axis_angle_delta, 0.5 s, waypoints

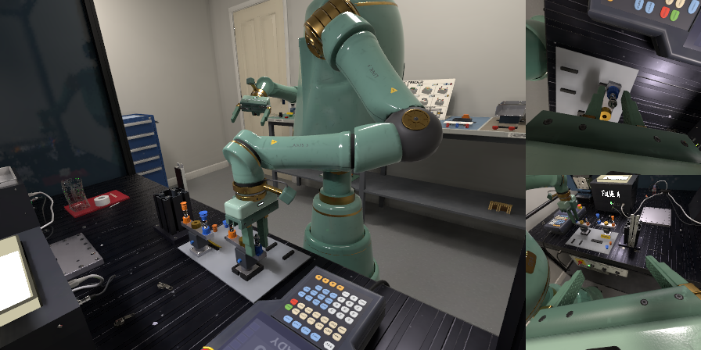R 321 -109 295, 23 82 -53, 97 -19 13, 110. L 220 439 103, -1 0 -100, 58 82 0, 30. Base. Camera 109 954 450, 15 -93 -33, -99 -13 -8

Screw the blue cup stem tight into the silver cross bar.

right position: 0.0 0.0 0.0
left position: -0.1 -0.1 -0.1; rotation: 0.00 0.00 1.00 65.7
base: 0.0 0.0 0.0
